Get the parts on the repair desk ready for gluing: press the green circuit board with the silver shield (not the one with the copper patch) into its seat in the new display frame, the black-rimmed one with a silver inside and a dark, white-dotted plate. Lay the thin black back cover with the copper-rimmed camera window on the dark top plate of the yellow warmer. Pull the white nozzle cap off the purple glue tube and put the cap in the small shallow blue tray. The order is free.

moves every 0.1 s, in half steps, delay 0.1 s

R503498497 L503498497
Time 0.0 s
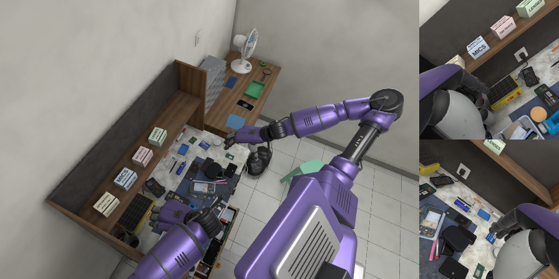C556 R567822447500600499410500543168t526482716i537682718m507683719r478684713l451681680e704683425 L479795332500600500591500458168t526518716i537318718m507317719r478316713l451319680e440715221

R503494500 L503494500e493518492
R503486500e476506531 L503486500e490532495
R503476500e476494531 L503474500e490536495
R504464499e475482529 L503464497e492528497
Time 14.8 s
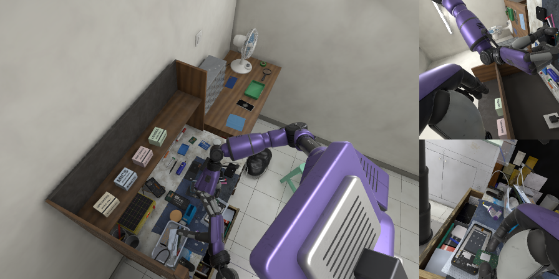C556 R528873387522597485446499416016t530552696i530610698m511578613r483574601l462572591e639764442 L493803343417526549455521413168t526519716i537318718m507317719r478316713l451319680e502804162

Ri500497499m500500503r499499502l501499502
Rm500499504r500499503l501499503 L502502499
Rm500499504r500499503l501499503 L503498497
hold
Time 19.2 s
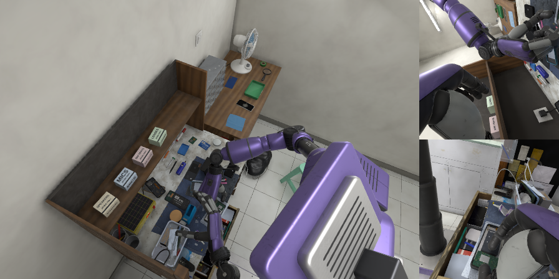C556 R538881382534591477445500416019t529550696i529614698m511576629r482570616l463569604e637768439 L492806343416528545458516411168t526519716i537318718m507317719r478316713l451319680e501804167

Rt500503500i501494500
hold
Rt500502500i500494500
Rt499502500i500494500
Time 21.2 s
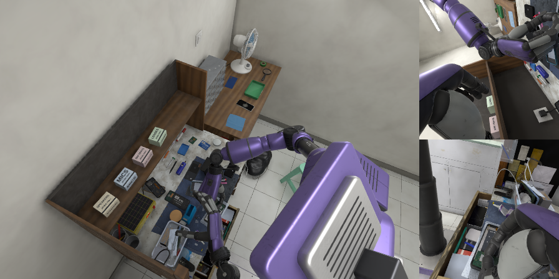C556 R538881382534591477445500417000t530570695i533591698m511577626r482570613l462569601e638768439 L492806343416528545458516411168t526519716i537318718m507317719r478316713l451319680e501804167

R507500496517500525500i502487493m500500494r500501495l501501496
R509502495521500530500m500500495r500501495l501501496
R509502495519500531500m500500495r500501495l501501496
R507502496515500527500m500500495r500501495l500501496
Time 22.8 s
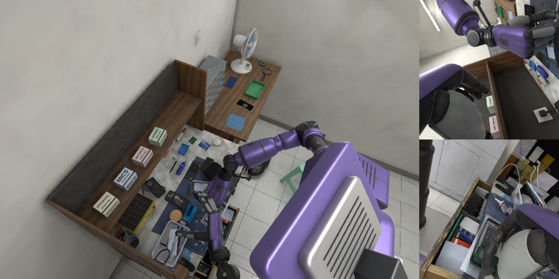C556 R538883383508600496445501417000t529570695i533590697m512579610r483575598l461573589e654761442 L492806343416528545458516411168t526519716i537318718m507317719r478316713l451319680e501804167

R502468499
R502484499
hold
hold
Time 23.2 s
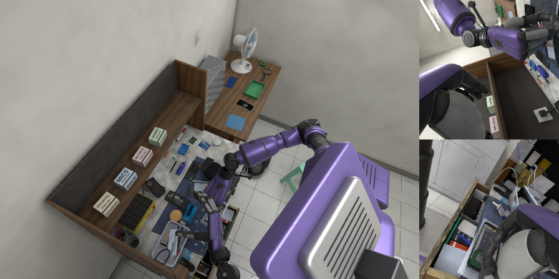C556 R537879382507600496445501417000t529570695i533590697m512579610r483575598l461573589e655758443 L492806343416528545458516411168t526519716i537318718m507317719r478316713l451319680e501804167

hold
Lt509495502i500496498m500499500
Lt559459502i502478490m500485498r499495499l500499500
Lt599406480i506453473m500461491r497476492l496493496
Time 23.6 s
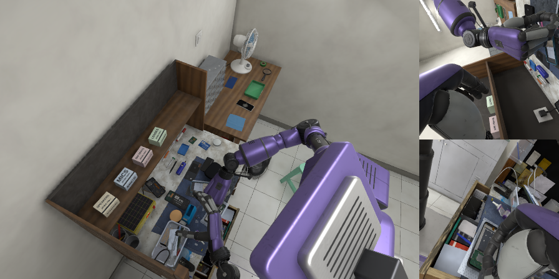C556 R537879382507600496445501417000t529570695i533590697m512579610r483575598l461573589e655758443 L492806343415528545458516411168t532516717i537316717m507316719r478316713l451319680e501804167

R503498500 Lt591362444i508445462m500435475r495455479l490487491
Lt525350419i508455463m501442471r493445466l484475479
Lt476392435m501463475r495465476l484475477
Lt463444467i502491490m501483485r497483485l489480480
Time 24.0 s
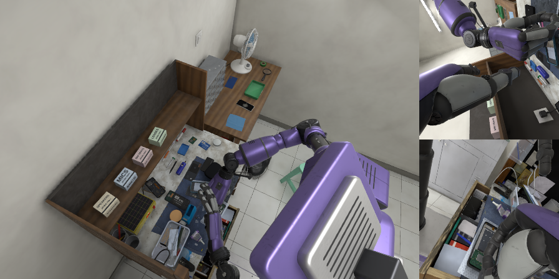C556 R537879383507600496445501417000t529570695i533590697m512579610r483575598l461573589e655758443 L492806343416528546457517411077t633353649i546253675m507246692r472262685l439303669e500804167

Lt479486496i501501500m500495495r499496496
Lt495507511i502513513m500533522r500514511l499500499
Lt488520523i503534529m500633531r504587534l503537522
Lt474529526i503543533m501684466r511664494l518610513
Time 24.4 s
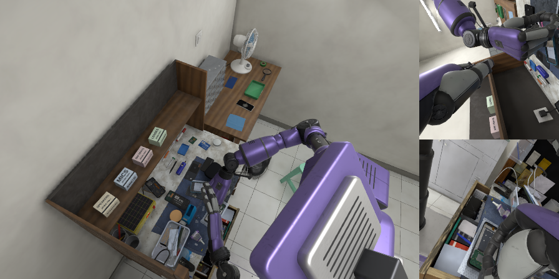C556 R537879383507600496445501417000t529570695i533590697m512579610r483575598l461573589e655758443 L492806343415528545458516411044t601328641i548258679m508258700r470264686l433296662e501804167

Lt458531524i503534523m502643403r512655421l528637455
Lt468521513m501558403r504587399l521594417
Lt482508500i500515507r502517432l514529427
Lt496504497m500500489r501499478l504499470
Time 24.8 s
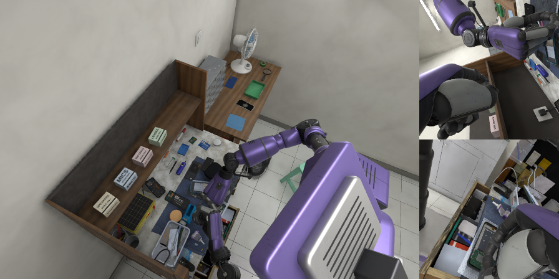C556 R537879383507600496445501417000t529570695i533590697m512579610r483575598l461573589e655758443 L492806343415528545458516411000t559361669i552298708m509430618r482436617l460437613e501804167

Lt500503500i499508503m500500496r500498491l502499491
R501494489502500506500t501511495i501491494m500500501r499500501l500500501 L498506504494496502500t501503501r500499497
R498482467510498515500t500499499i499503498m500497506r500496505l501500505 L492516509485490507500t500501500r500499498l500499498
R497478447517498525500t500487501i497517500m500495512r500495512l502497511 L489520515479486513500
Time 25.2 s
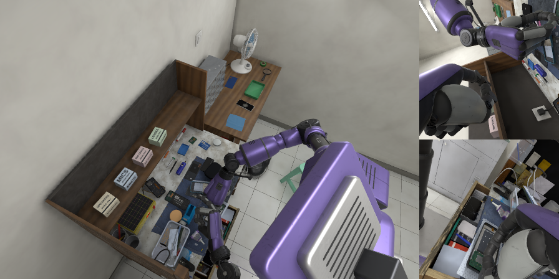C556 R537878381505600497445500417000t529570695i532590697m512578610r482575599l461573589e655758443 L491807343414528543459513410000t558363666i551308712m509430612r483434603l462435596e501804168

R496478435519498531500t500482503i497520501m499498517r500496514l502496512 L489520515475482514500
R497484429519498534500t500485502 L491516513472478511500
R494490426519498534500t500493500i499507501m499502506r500501505l501498505 L493512514471476506500
R494494426518496532500m500501503r500500503 L499508508472476501500
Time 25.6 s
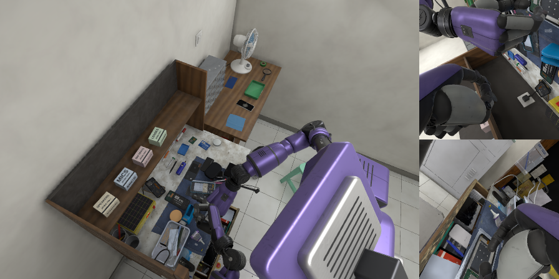C556 R534874369484598511445501417013t529554697i530611698m511575628r482570613l463569602e662758441 L487811345407525525472492404000t558363665i551308712m509430612r483434603l461434595e505806183

R495496427519496534500l500500502 L507508505472478492500
R495498427519496534500 L516514497473480484500e525498581
R496502425520496535500 L518530487473486478500
R491504426522498534500 L517546477472492477500
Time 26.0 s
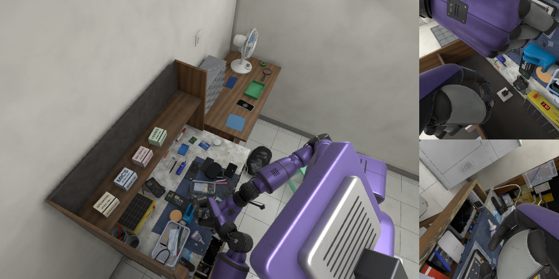C556 R530873355462590523446499416015t529553696i530612698m511576630r483570615l463568605e673770428 L488815345406534505485473405000t558363665i551308712m509430612r483434603l461434595e513808201

R493508427522498534500 L510558465470496478500
R490508427523498536500 L506562458469500479500
R491510428523498536500 L501568452467504481500
R491510431522500534500 L501568449469504482500
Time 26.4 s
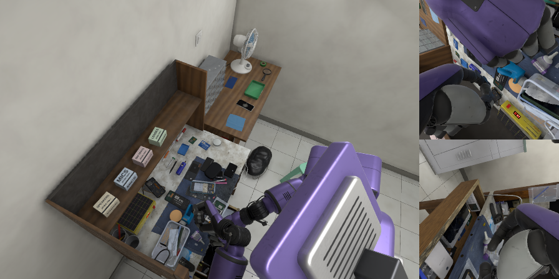C556 R526874342442574534448499415015t529553696i530612698m511576630r483570616l462568605e687785403 L490829337412547495480454413000t558363665i551308712m509430612r483434603l461434595e516808205

R492512436522500531500 L497566447470504484500
R490514440521498530500 L497564450473504487500
R491514447518498527500 L496556461479502491500
R489514454515500524500 L498548473486500493500
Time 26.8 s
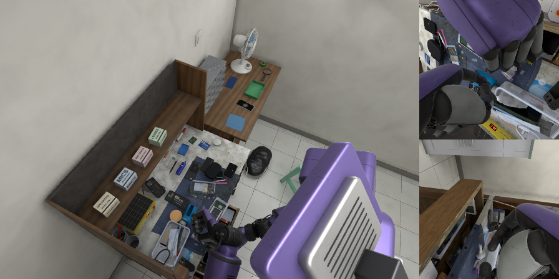C556 R522875330427554542449499414015t529553696i530612698m511576630r483570616l462568605e700793369 L490844326416553488472439426000t558363665i551308712m509430612r483434603l461434595e515808202

R489516457514500522500 L500538482490500495500
R487518461515500521500 L501524489
R487520466514502519500
R492514478509502511500 L502498499500500497500
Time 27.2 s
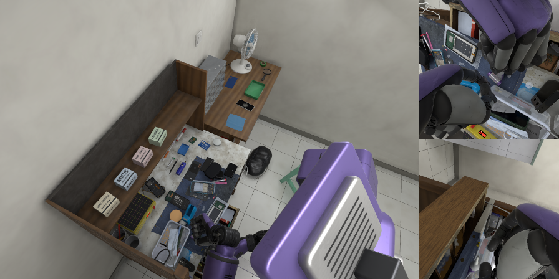C556 R519877322419536546450499413015t529553696i530612698m511576630r483570616l462568605e703795336 L489851322417554485470435430000t558363665i551308712m509430612r483434603l461434595e515809201

hold
R500500500 L503500500
hold
hold
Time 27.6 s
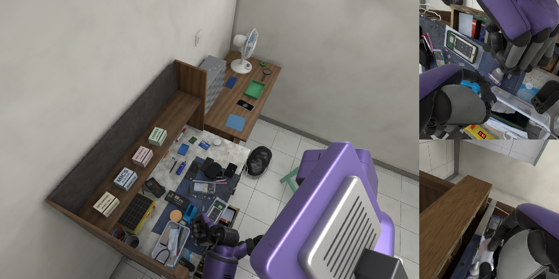C556 R517878320418532548449500414015t529553696i530612698m511576630r483570616l463568605e702795322 L489851322418555485469435430000t558363665i551308712m509430612r483434603l461434595e515809200

hold
R502500499 L502496499
R502500499 L499496498
hold
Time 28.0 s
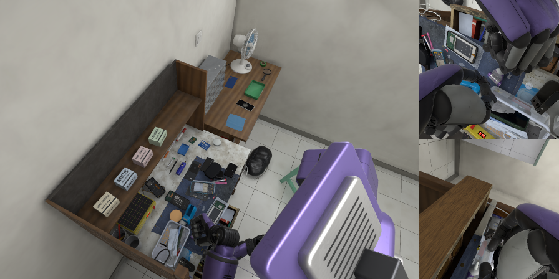C556 R517878320419533548449500414015t529553696i530612698m511576630r483570616l463568605e702795323 L489851322418555485469435430000t558363665i551308712m509430612r483434603l461434595e515809200

hold
hold
hold
R491506508 L504516502
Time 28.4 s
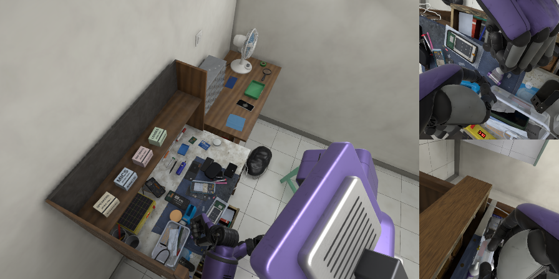C556 R517878320419533548449500414015t529553696i530612698m511576630r483570616l463568605e702795323 L489851322418555485469435430000t558363665i551308712m509430612r483434603l461434595e515809200

R481512514 L504530502
R476514521 L503532500
R477512520 L503522500
R480508517 L506518498
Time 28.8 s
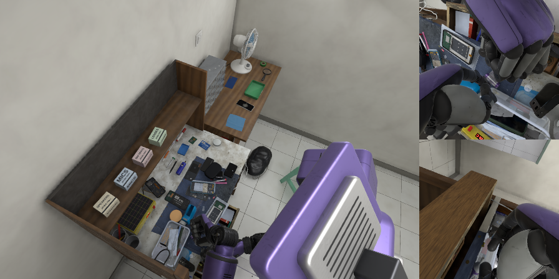C556 R513881323419533548449500414015t529553696i530612698m511576630r483570616l463568605e698797325 L489856323418554484470435430000t558363665i551308712m509430612r483434603l461434595e516809200

R486508512500500500500 L506516498
R489506512 L503510497
R489504509
R492502507 Li502496499
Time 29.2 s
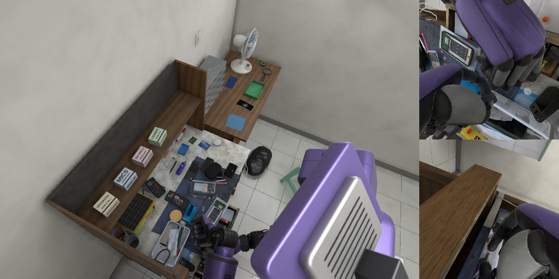C556 R510882327419532548449500414015t529553696i530612698m511576630r483570616l463568605e695800328 L490858323418555485469436430000t558363665i549311713m509430612r483434603l461434595e516809199

hold
Li503494498
hold
Rt500505500i500496500 Li503493497
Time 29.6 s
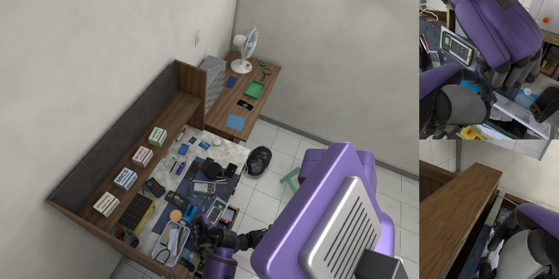C556 R509882327419533548449500414015t529553696i530612698m511576630r483570616l463568605e694801329 L489858323418556486469436430000t558363665i549311714m509430612r483434603l461434595e516809198

Ri500495500 Li503492497
Rt500505500i501495500 Li504492497
Ri501494500 Li504491497
Ri501494500
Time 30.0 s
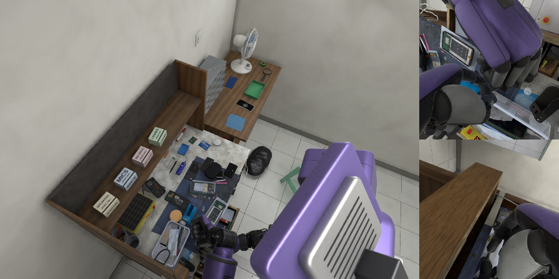C556 R509883327419533548449500414008t529558696i530608698m511576630r483570616l463568605e694801330 L489858323418556486469436429000t558363665i549311713m509430612r483434603l461434595e516809198

Rt500501500i500494500 Li504491496
Rt500502500i500494500 L502506499i504490496
Rt500503500i500494500
Rt500504500i501494500 Li504489496
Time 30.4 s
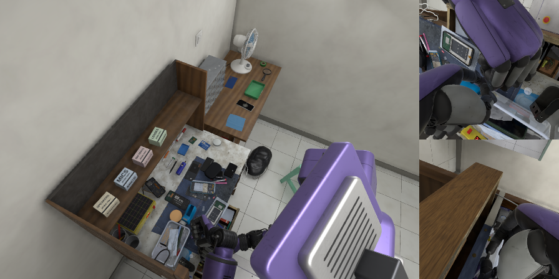C556 R509883327419533548449500414002t529560696i531601699m511576630r483570616l463568605e694801330 L489858323418556486469437429000t558363665i550310713m509430612r483434603l461434595e516809198

Rt500504500i501494499 Li504489495
Rt500504500i501494499 Li504488495
Rt500504500i500499499
Rt500504500 Li504487495
Rt501507497i501491496m500500498r500501498l501500498 Li504487494
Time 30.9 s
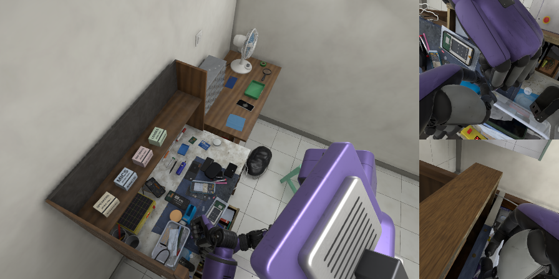C556 R509882327419533548449500414000t529564696i532597699m511576630r483570616l463568605e694801329 L489858322418556486469437429000t558363665i550310713m509430612r483434603l461434595e516809198

Rt502514493i503483491m500499494r500500495l501501495
Rt503520490i505477487r500500495 Li504487494
Rm500500494r500500495l501501496 Li504486494
R502500499t502521491i504480489m500500494r500501495l501501496
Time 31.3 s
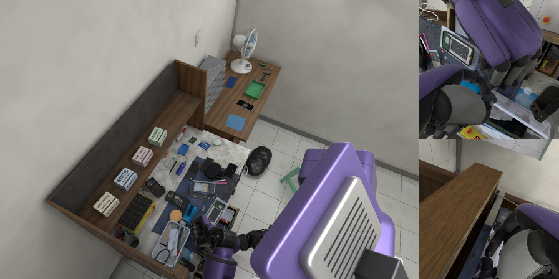C556 R509882327419533548449500414000t529564695i532594697m511575624r483570611l463569600e694801329 L489858322418556486469437429000t558363665i550309713m509430612r483434603l461434595e516809198

R505500496m500500494r500501495l501501496 Li505486494
R506500495m500500495r500501495l501501496
R508500491m500500495r500501495l500501496
R511500488t503521490m500500495r500501495l500501496
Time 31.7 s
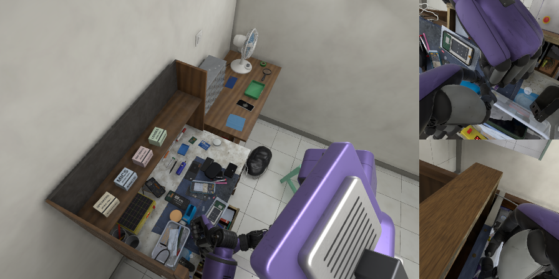C556 R509882327419533549449500414000t529564696i532594698m512576617r483571605l463571595e694800328 L489858323418556486469437429000t558363665i550309713m509430612r483434603l461434595e516809198

R514498485m500501495r499501495l500501496 L504506499i504485494
R515496484 L504502499
R517494483m500502497r499502497l500501497 L504494499
R517494483 L503488500
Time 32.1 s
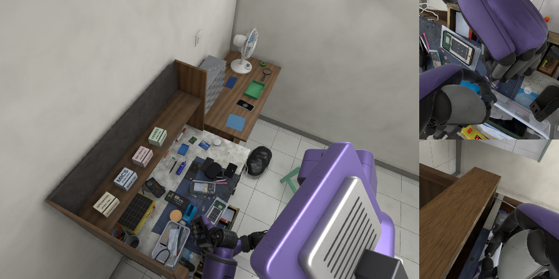C556 R512882325419533548449500414000t529565696i532593697m512577612r483572599l462572590e696799327 L489857322418556486469436429000t558363665i551305712m509430612r483434603l461434595e516809198

R517490483 L503480500i504490495
R518490484m499501499r500503499 L503476500i503494497
R514494488 L503480500i498506503
Li496512505
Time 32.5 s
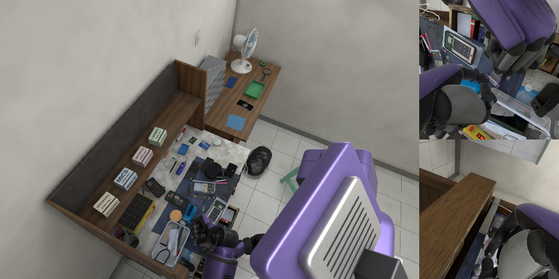C556 R515881321419533548449500414000t528565695i532593697m511578610r483575598l462573589e699797324 L489853322418555486469436430000t558363665i555293706m509430612r483434603l461434595e515809199

Li496513505
hold
R507498502 L503494500501500502500
R536490514497498500500 L507468505506500500500
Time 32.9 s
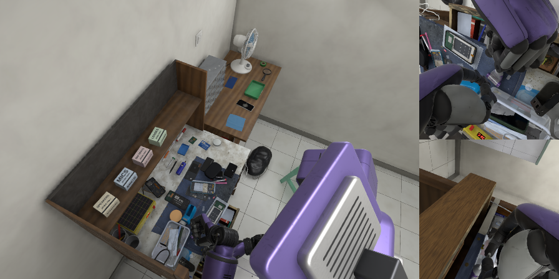C556 R515880321419533548449500414000t528565695i532593697m511579609r483575598l462573589e699797323 L489853323418555485469435430000t558363665i551307712m509430612r483434603l461434595e515809200

R564482532496494501500e534484573 L512442514508500501500e482490516
R578476554493490501500e546474608 L518424530513500500500
R574474576493488501500e540472635 L524424543517498498500
R556476595492488499500e525474651 L524438546518498500500
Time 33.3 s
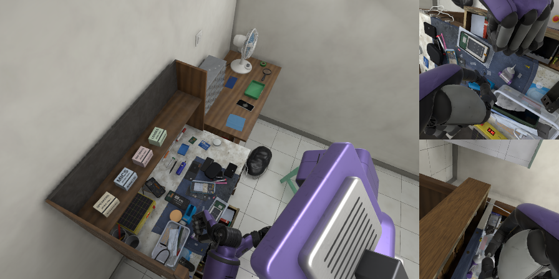C556 R528877329417536543453497412000t528565695i532593697m511579609r483575598l462573589e708791334 L492841327418556490469442425000t558363665i551307712m509430612r483434603l461434595e514808202

R536476606492490497500e506476654 L518456540514498501500
R519478611492492497500e487478656 L511476522
R506480614492494497500e473476658 L505490506503500503500
R494482616493494495500t505521490i504482490e459476654
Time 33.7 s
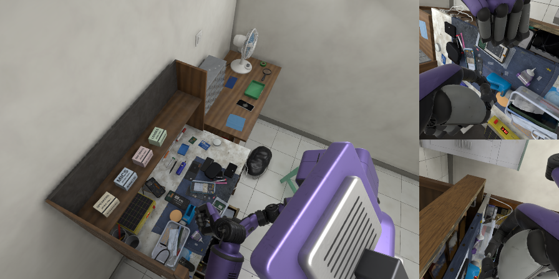C556 R535872350415541533460491409000t528565695i532593697m511579609r483575598l462573589e715783364 L495833334419558494469448420000t558363665i550307712m509430612r483434603l461434595e516808207

R485482614495496494500
R479484611495498494500
R475486609495498491500
R471488607495500491500 L502498499500500500500
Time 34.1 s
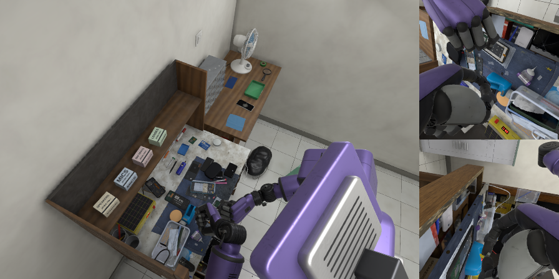C556 R531869374416547527463487408000t529566695i540592697m511579609r483575598l462573589e709775392 L495833334418557495469448420000t558363665i550307712m509430612r483434603l461434595e516808206

R467488608495502491500
R466490604495502491500t506521491i496482490
R461488602495504488500
R459492602497506487500
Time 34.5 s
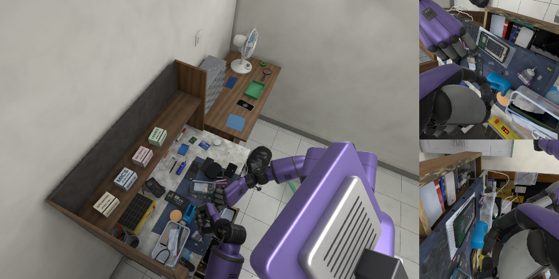C556 R524868396420554525461486409000t529566695i541592697m511579609r483575598l462573589e699767413 L495833334418557495469449420000t558363665i550307712m509430612r483434603l461434595e516808206

R457492600495506488500
R458492598495506488500t507521490i494481489
R458492595495508488500e414474569
R455492595495508485500e417486554
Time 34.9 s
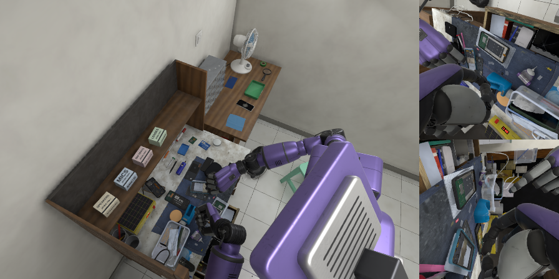C556 R514867418426562527455486412000t529566695i541592697m511579609r483575598l462573589e685760430 L495833334418557495469449420000t558363665i550307712m509430612r483434603l461434595e516808206

R454494593495510485500e416494544
R449494594495512485500t508521490e412498539
R448496593495514485500e411504532
R445496592495514485500e409512523
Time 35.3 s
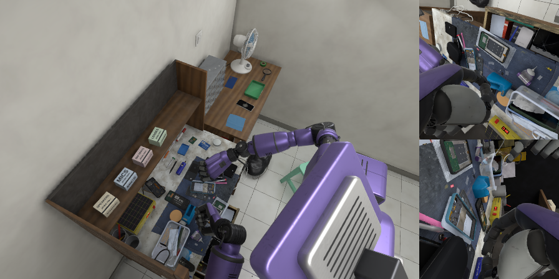C556 R502868442437571530446488417000t530566695i540592698m511579609r483575598l462573589e669756440 L495833334418557495469449420000t558363665i550307712m509430612r483434603l461434595e516808206

R445496592495516485500t509521490e410520515
R444498591495518485500e405532506
R441502588495518485500e400542497
R438504588495520485500e390542492
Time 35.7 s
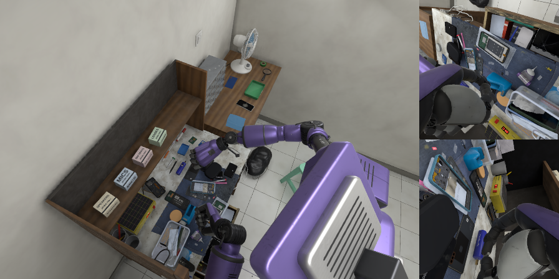C556 R491869460447578533438490423000t531566695i540592698m511579609r483575598l462573589e658759442 L495833334418557495469449420000t558363665i550307712m509430612r483434603l461434595e516808206

R438508588497524484500e381530497
R436510585497526484500t509522489i496480488
R436512579497526484500
R443514565500522487500i498480489
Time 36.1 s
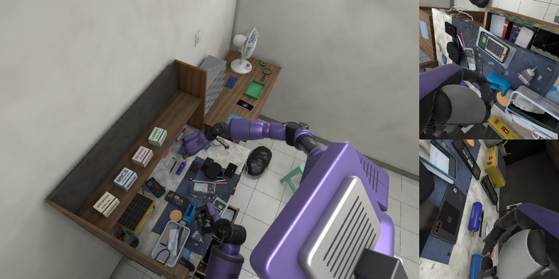C556 R478872479463586535425495434000t531565695i535593698m511579609r483575598l462573589e638763442 L495833334418557495469449420000t558363665i550307712m509430612r483434603l461434595e516808206

R455516549502518490500i503484492
R476512524503512495500
hold
Rt502523489
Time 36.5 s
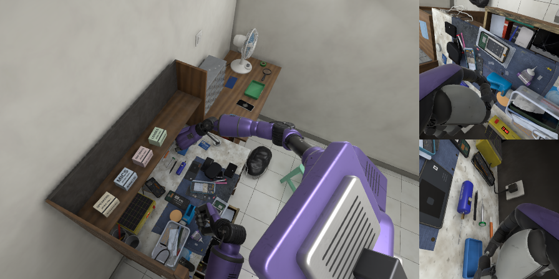C556 R471876489474590536418500442000t537565696i533593697m511579609r483575598l462573589e620763442 L494833334418557495469449420000t558363665i550307712m509430612r483434603l461434595e516808206

Rt501521490i502485493
Rt500517492i501488495l500501500
Rt501519491i502486494
R500500497t501516493i502490496m500501499r499501499 L502500499
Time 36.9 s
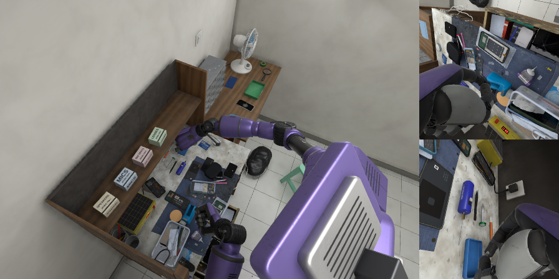C556 R471875489473588538418500443000t536565696i532593698m511579609r483576598l461573589e621763442 L495833334418557495469448420000t558363665i550307712m509430612r483434603l461434595e516808206

R500498497t498511495i501493497m500501498r499501498l500500499 L503500500
Rt498510495m500501499r499500499
Rl501500500
Rm500500501
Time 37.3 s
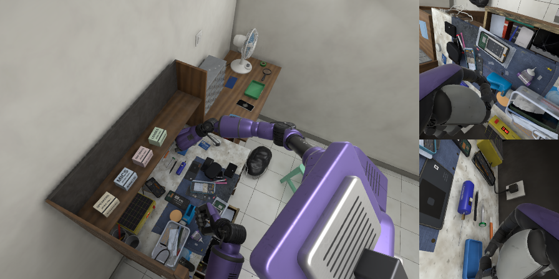C556 R471876489473588538418500442000t534565696i532594698m511580608r482576597l460574588e621763442 L495833334418557494469448420000t558363665i550307712m509430612r483434603l461434595e516808206

hold
R503504500
R504520502
R504530502t500511495i502491496m500500501r500500501l501499501 L502500499
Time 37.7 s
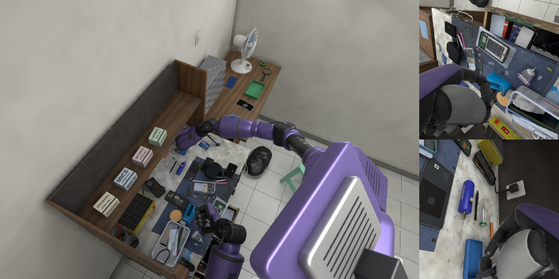C556 R471877489473588538418500442000t533564695i532594698m511579608r482576597l461574588e621763442 L495833334418557494469448420000t558363665i550307712m509430612r483434603l461434595e516808206

R504526502501502502500t500513494i502489494
R502518499t500516493i503487493
R504514499t501518492i503485492
R504510499t500514494i502488494r500501499l501501499
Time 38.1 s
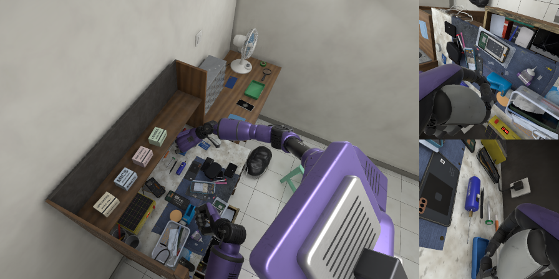C556 R471883489473588538418499443000t532565695i532594698m511579609r482575598l461573589e618767439 L494833334418557494469448420000t558363665i550307712m509430612r483434603l461434595e516808206

R503504500t501510496i501492497m500500499r500501498
Rt501510496r500501499
Rt501510496l501500500
Rm500500501
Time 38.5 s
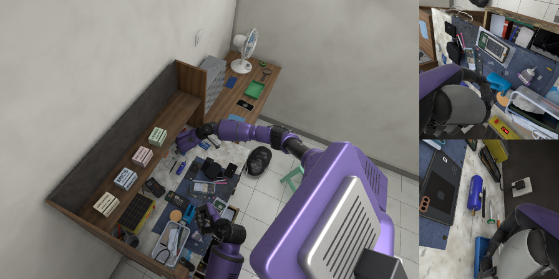C556 R471884489473588538418499443000t532565695i532594699m511579608r482576597l461574588e618768438 L494833334418557494469448420000t558363665i550307712m509430612r483434603l461434595e516808206

hold
hold
R504496502
R505494503
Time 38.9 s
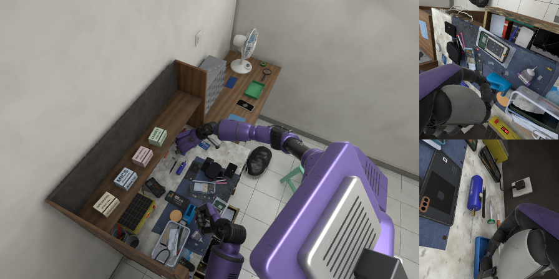C556 R471884489473588538418499443000t531565695i532594699m511579609r482576597l461574588e618768438 L494833334418557494469448420000t558363665i550307712m509430612r483434603l461434595e516808206

hold
R503496500
hold
Rt500509496i501492496l501499501
